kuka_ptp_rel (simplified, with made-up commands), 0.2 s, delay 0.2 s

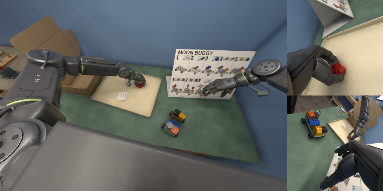R joints 95 66 -109 92 129 -67 -84, 469 -289 138, 0 0 -100, -11 99 0, 80, tips 13 -7 104, 18 85 106, 3 85 106, -11 86 102, -23 82 89. L joints 81 46 -112 95 83 -25 -4, 525 136 23, 0 0 -100, -58 82 0, 24, tips 13 -19 104, 20 -57 105, 4 -56 105, -9 -34 53, -18 -33 48. Torso joints 726. Camera 120 15 581, 50 12 -86, 23 -97 0

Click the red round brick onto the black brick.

R: PTP_REL {A1 -0.08, A2 -0.01, A3 -0.02, A4 -0.02, A5 0.00, A6 0.08, A7 -0.08}
R: GRIP(80.0)
L: PTP_REL {A1 1.35, A2 0.04, A3 0.01, A4 1.84, A5 0.32, A6 -1.16, A7 -0.04}
L: GRIP(9.7)
L: SET_little({little_x -0.6, little_y 0.0, little_z -1.8})
